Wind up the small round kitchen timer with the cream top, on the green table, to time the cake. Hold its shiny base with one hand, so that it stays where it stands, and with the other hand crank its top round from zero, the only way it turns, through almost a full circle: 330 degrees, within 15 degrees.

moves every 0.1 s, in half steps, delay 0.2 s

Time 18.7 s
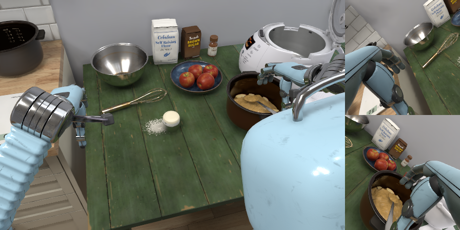C545 R577630401500600500475500597108t516523626i525655627m507655627r489656622l472656603e643628342 L445618360500600500525500403108t516477626i525345627m506345627r489344622l472344603e422621275

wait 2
Lr499512503l500503502
Lr499548501l502530515
Li501500500r501578477l507571508
Lr502572450l509585471
Lr502540452l504556447
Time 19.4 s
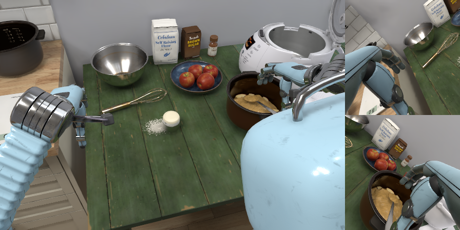C545 R577630401500600500475500597108t516523626i525655627m507655627r489656622l472656603e643628342 L445618360500600500525500403108t516477626i525345627m506345627r487380625l473365615e422621275

Lr501512474l502519460
Lr501502493l500501482
Lt500501499r501500498l501501494
Lt500500499r500500499l501500495
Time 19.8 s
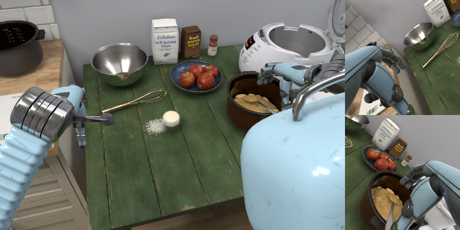C545 R577630401500600500475500597108t516523626i525655627m507655627r489656622l472656603e643628342 L445618360500600500525500403108t516477627i526345627m506345627r490437573l479439569e422621275

Ri498500500m499490502r500497501
Ri495500500m498459499r499473504l501488509 Lt500501500
Ri493500500m499433480r500429489l505449516
Ri494500500m501432458r501420462l508416493
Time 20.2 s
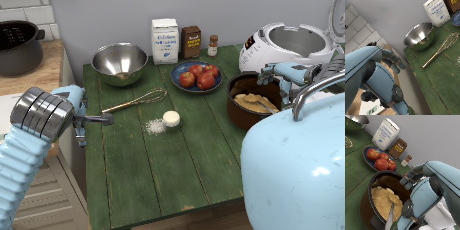C545 R577630401500600500475500597108t516523626i523655627m505638629r488647625l472653606e643628342 L445618360500600500525500403108t516475627i526345627m506345627r490437572l479439563e422621275

Rr502445449l506424454
Rm501486480r501479468l503462447
Rm501496491r501495485
Rt500499500m501498494r501498494l501500493
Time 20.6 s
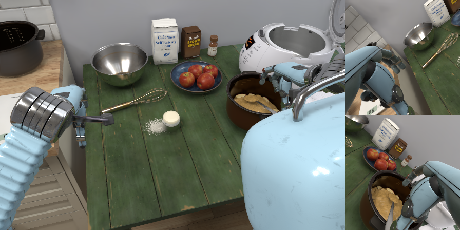C545 R577630401500600500475500597075t516522627i517655627m506572589r490566581l479562583e643628342 L445618360500600500525500403108t516477626i526345627m506345627r490437572l479439563e422621275

Rt500499499r501499497l501500497
R500498500t500510501i500489500r500500498 L504506506499502497500t500493501i500511500m500511500
R500496500t500522501i499488500 L512518518499504491500t500491502i500512500m500512500
R500494500t500510500i500488500l501500499 L523532535500508483500t500489500i500512500m500512500
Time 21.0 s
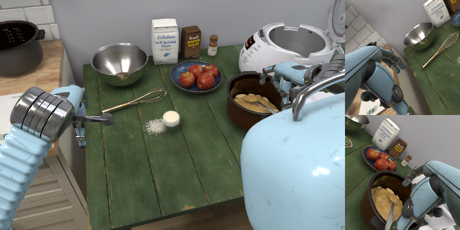C545 R577629401500600500475500597073t516522626i517655627m507569582r491563573l479560565e643628342 L445618360500600500525500403108t516477626i526345627m506345627r490437572l479439563e422621275

R500490500t500510500i500488500 L532548551501512477500t500490500i500505500m500505500
R500488500i500488500 L538558562500516472500t500491500i500505500m500505500
R501488498i500490500 L541560565502516468500t500496502i500501500m500501500
R501490498t500505499 L541560565502514468500t500502500i500502500m500502500r500500498l501500498
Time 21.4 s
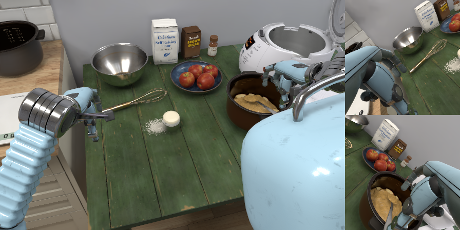C545 R576628401500600500475500597049t516538630i516636627m507569582r491563572l479560563e643627343 L451627369515599498517496402088t516464628i526359627m506359627r490437572l479439563e424627279

R500488500t500504500i500497500 L541560565501514470500t500501498i500502500m500503500r500500499l501500500
R500488500t500504500 L541562565501516470500t500501498r500500501
R500488500t500504500 L541562565503516469500r500500501
R501488498t500504500 L541562565503514469500i500501500
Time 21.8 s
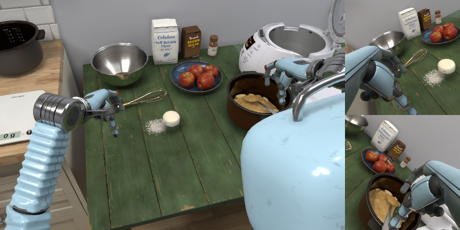C545 R576625401500600500475500597039t516544628i516629627m507569582r491563572l479560563e643626344 L461640384537593495503493400085t516464628i526362627m506363627r491437571l479439562e430638288

R501488498t499500500i500499500r500500499 L541564565501514470500t500498500
R500488500t500501500i500497500m500499497r500500497l501500497 L541564565501514470500t500496500
R500490500i500499500m500499499r500500499l501500499e504484500 L543562566501514470500t500500499
R500490500t500502500i500498500m500499497r500500498l501500498e510478497 L542562568501512470500t500499500i500502500m500502500r500500498l501500498
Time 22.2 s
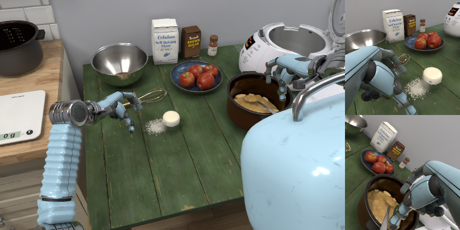C545 R577623401500600500475500597036t516547628i516628627m507569582r491563572l479560563e642624344 L471653398557582489489494401082t516462627i526363627m506363627r491437572l479439563e440647298

R501488498t500503500i500502500m500499500r500500501l500500501e510478497 L540564567501512470500t500499500i500500501m501500500r499500500l501500500
R501490498e508482497 L537560559500512472500i500499500r500500501
R500490500 L531544547502510479500t500499500i500499500m500499500r500500501
Rt499501500 L521528530502504488500
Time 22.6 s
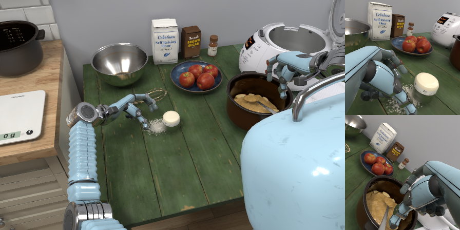C545 R577621401500600500475500597034t517548628i516627627m507569581r491563570l479560562e644620344 L481667413573566481477497403079t516460627i526364628m507364627r490437571l479439562e452650312

L508512514501500496500
Rl501500500 L501502503
R501498498
hold
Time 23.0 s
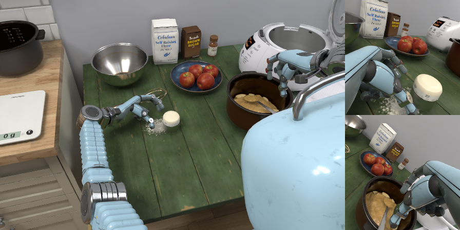C545 R577620401500600500475500597033t516549628i516628627m507569582r491563571l479561563e644619344 L485671418577560478473500404079t516459627i526363628m507364627r491437572l479439563e460645322

R500498500
R494498504501500503500
R484496513504500506500e496500505 L498500499
R475492525508500512500e497496503
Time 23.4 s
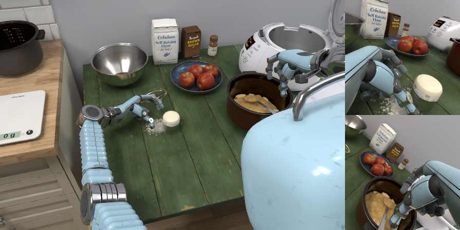C545 R576619402499600500475500597033t516549628i516628627m507569582r491563571l479561563e644619345 L485671418577560479473500404079t516459627i526363628m507364627r491437572l479439563e460645321

R465486534511500517500e493496506
R455484543514500520500e489496511
R446482550516500525500e489496511
R438476555519498529500e487496512
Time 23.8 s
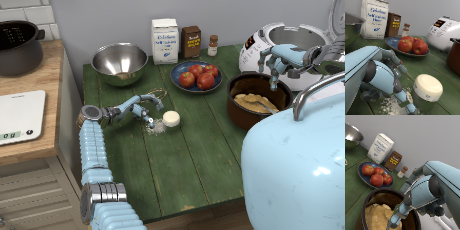C545 R568617409488599507475490596033t516549628i516628627m507569582r491563571l479561563e642618346 L485671418577560479473500404079t516459627i526363628m507364627r491437572l479439563e460646321

R433472556523494530500e487496512
R427472555524492533500e486494514
R421472553526488534500e483494515
R418470545526484534500e481492516
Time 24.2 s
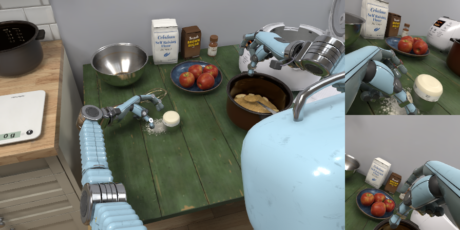C545 R554612421469593519476474593033t516549628i516628627m507569582r491563571l479561563e639616349 L485672418577560479473500404079t516459627i526363628m507364627r491437572l479439563e460645321

R419474533526478532500e482492514
R417480521525472529500e482492514
R417486510525468525500e479490515
R421496499528464517500e476490517
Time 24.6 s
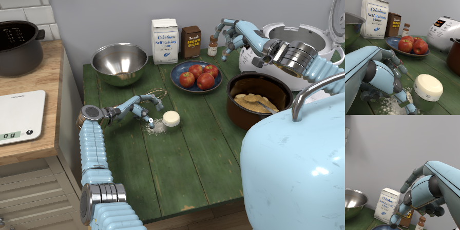C545 R535605430446579528472452583033t516549628i516628627m507569582r491563571l479561563e635614353 L485672418577560479473500404079t516459627i526363628m507364627r491437572l479439563e460646321

R426508491531460508500e471490519
R429526483532458495500e467494519
R435546475534456483500e464494520
R445566466534454474500e462494522
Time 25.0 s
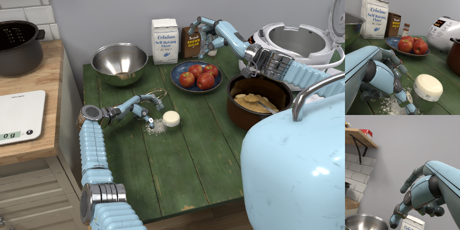C545 R517605430432568525456433560033t516549628i516628627m507569582r491563571l479561563e629611357 L485672418577560479473500404079t516459627i526363628m507364627r491437572l479439563e460646321

R457588462528454466500e462492520
R474604458520454459500e466486517
R493610458516456455500e469484514
R511608466511462455500e472484511
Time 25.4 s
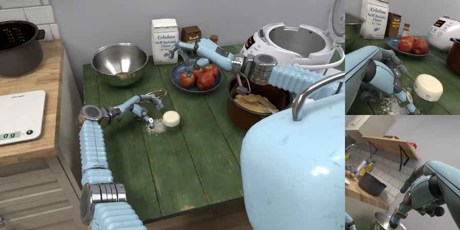C545 R506622422439577519427436524033t516549628i516628627m507569582r491563571l479561563e621609361 L485672418577560479473500404079t516459627i526363628m507364627r491437572l479439563e460646321

R524600471507468455500e475484510
R533586476503472458500e477486508
R534572483502478462500e480488507
R534554490501484470500
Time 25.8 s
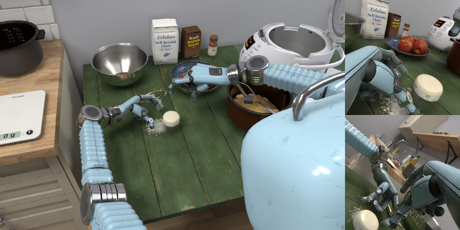C545 R511646415464592512407464496033t516549628i516628627m507569582r491563571l479561563e615606363 L485672418577560479473500404079t516459627i526363628m507364627r491437572l479439563e460645321

R526536493500490478500
R517520496499494487500
R505506498500498494500
hold
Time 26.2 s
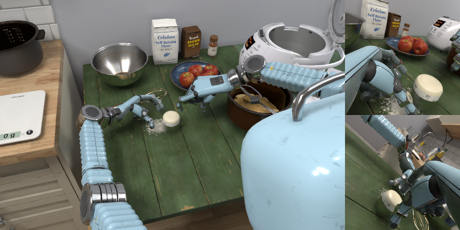C545 R518657413481598510403483486033t516549628i516628627m507569582r491563571l479561563e612605364 L485672418577560479473500404079t516459627i526363628m507364627r491437572l479439563e460646321

hold
hold
L488496504
L474492507
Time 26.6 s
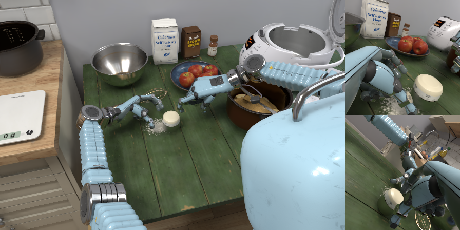C545 R519658413483598510402484485033t516549628i516628627m507569582r491563571l479561563e612604365 L485672418577560479473500404079t516459627i526363628m507364627r491437572l479439563e460646321

L466490510
L469494509
L483498504
L497504501
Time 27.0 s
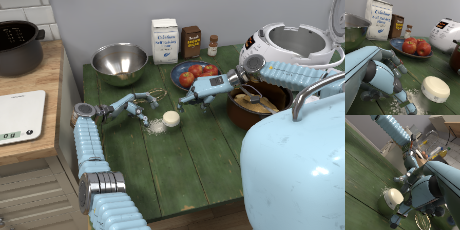C545 R518658413483598510402484485033t516549628i516628627m507569582r491563571l479561563e612604365 L478670420577560479473501404079t516459627i526363628m507364627r491437572l479439563e460637326

L512510496
L526514493
L539518489
L549518485
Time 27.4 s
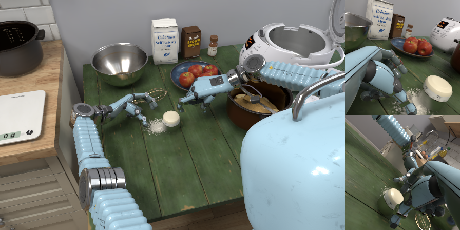C545 R519658413483598510402484485033t516549628i516628627m507569582r491563571l479561563e612604365 L479672419577560479473500404079t516459627i526363628m507364627r491437572l479439563e460637326

L557518481
L563516482
L553512484
L539508487
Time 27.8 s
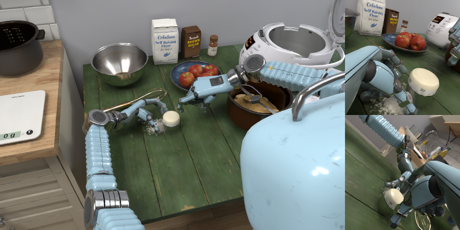C545 R518658413483598510402484485033t516549628i516628627m507569582r491563571l479561563e612604365 L493676416577561479473500404079t516459627i526363628m507364627r491437572l479439563e462653318

L523504492
hold
hold
hold
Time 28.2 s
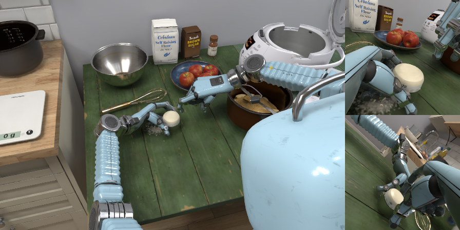C545 R519658413483598510402484485033t516549628i516628627m507569582r491563571l479561563e612604365 L498678414577560479473500404079t516459627i526363628m507364627r491437572l479439563e464656315

hold
L500498500
hold
L500498500
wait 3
R480500501500498500500 Lt500488500i500511500m500512500
R457504505500494500500
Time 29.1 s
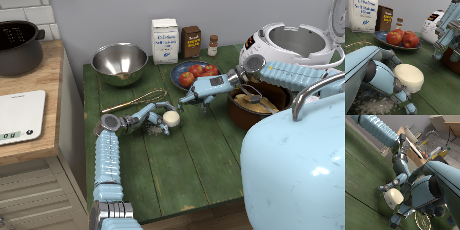C545 R518658413483598510402484485033t516549628i516628627m507569582r491563571l479561563e612604365 L498677414577560479473500404079t516459627i526363628m507364627r491437572l479439563e464656315

R441510507502492501500 L498500499t500489500i500510500m500505500
R437516508504492501500 Lt500499500i499500500m500501500r500500498l501500499
R446524507504490500500 Lt500496501i499503501m500505500r500501496l501500496
R460532504504490500500t500499500i500499500 Lt500492500i499507500m500509499
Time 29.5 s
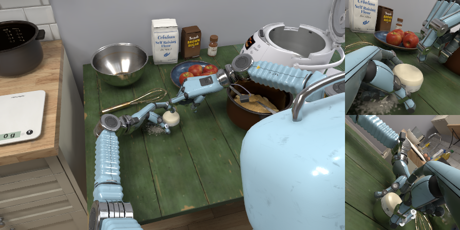C545 R509660414482598510403484480033t516549628i516628627m507569582r491563571l479561563e603606367 L498677414577560479473501404065t516450628i526370628m507369627r491437572l479439563e464656315

R478530502504492501500t500501500i500497500m500499498r499500498l501500498 Lr500500496l501500496
R493524502t500504500i500495500m500499500r499500500l501500500 Lt500489500i499509500m500511499r500500496l501500497
R498512499502498501500t500511499i500495500m500499500r500500501 Li499510500r499500496l501500497
Ri500495500m500499500 Lr499500496l500500497
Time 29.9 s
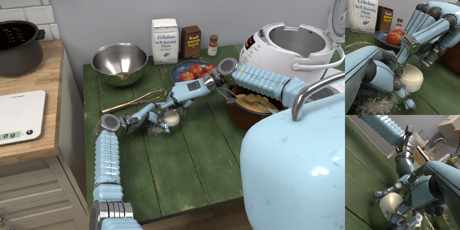C545 R501666415481598511405484473033t517549628i516627627m507569581r491563570l479561562e590612367 L498677414577560479473501404064t516450628i526370628m507370627r491438567l480439558e464656315

R500500500t499498500i500498500m500500499 Lr499500496l500500497
Rt499496500i500497500m500499497r500500497l501500498
Rt499497500m500499496r500499496l501500496 Lr500499497l500499497
R500500500500504500500t499503500i500494500
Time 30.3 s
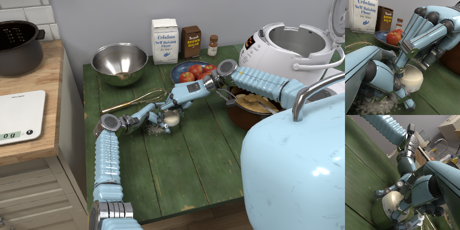C545 R501667415480597511405484473026t517553628i516623627m507569581r491563571l480560562e589613367 L498677414577560479473501404062t516448628i526370628m507370627r491439562l479439554e464656315

R502500501494518498500m501499496r499500496l501500497
R502500501490536498500t499504500i500495500m501499496l500500497 Lr499498498l501500498
R501500503484556498500i501494500r499501497
R499502502478572500500r500501498l501501498
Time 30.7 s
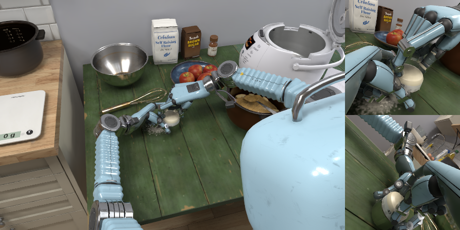C545 R501667415482598510403484482024t517555628i516621627m507568580r491562566l479561558e591612367 L498677414577560479473501404062t516448628i526370628m507370627r491438559l478438552e464656315

R500502500477580504500r500501498
R500502496477582508500i500495500r500501498
R501502496478580513500
R504500500482580514500e436422488
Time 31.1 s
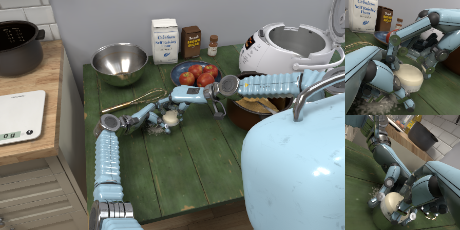C545 R500667414483599502412484545023t517555628i517620627m507568580r491563564l479562556e598592366 L498677414577560479473501404062t515448628i526370628m507370627r490436558l478438551e464656315

R510502502485582516500i500495500e453470494
R510506497485582516500t499504500i500496500m500499496e451492498
R507508494486582518500i500496500e440508500
R503510493492582520500e442538505
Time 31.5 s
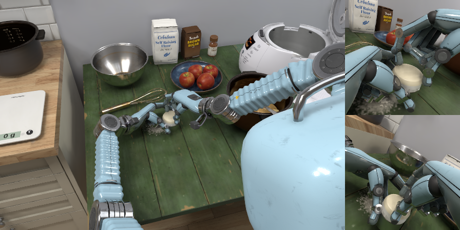C545 R501666415472596503450483585020t517556628i517617627m507568580r491563563l479562555e590582365 L498677414577560479473501404062t516448628i526370628m507370627r490436558l478438551e464656315

R504512491496582520500m501499496
R502512490498578521500m501499496
R498512489500564517500e426542492
R499512491500546511500m501499497e442530490
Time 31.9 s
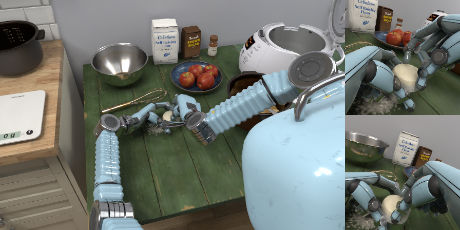C545 R501666414462590519512484598019t517557628i517616627m507568579r491563563l479562555e578588365 L498677414577560479473501404062t515448628i526370628m507370627r490436558l478438551e464656315

R498512493500526504500t500501500i500500501r499501501l501499501 Lt502490500m499511499r500499499
Rt499497500i499505501m501500500r500499504l501498504
Rt499495500i499508501m500501502r500498505l500500503
Ri499507501m500501502r500499505l500500502
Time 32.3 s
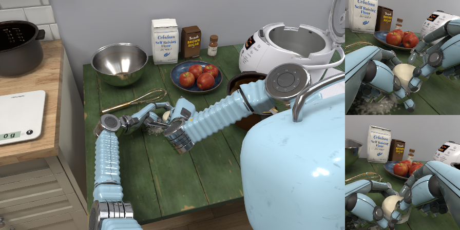C545 R501666413463587532540484590019t518557628i517618627m507568579r491563564l479561556e566594364 L498677414577560479473501404062t516448629i526370628m507370627r490436557l478438551e464656315

R500504500497500501500i500505500l501500502
R500500500497496501500t499494500i500507500l501500502
R500492504498480495500t499495500i500507500r500501501l501500502
R502486507496460488500i500504500r500501501l501500502
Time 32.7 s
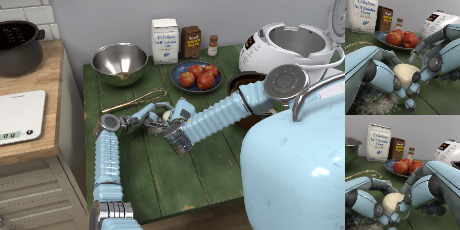C545 R501667413462587531540485590028t517553628i516627628m507568581r491561570l479561560e565595364 L498677414577560479473501404062t517448629i525370628m506370627r490436557l479438551e464656315

R502488507496434481500i500499500r499501501e574452508
R502492507499414476500e588452504
R500494506504406474500e590464501
R498496506508406475500r500501500
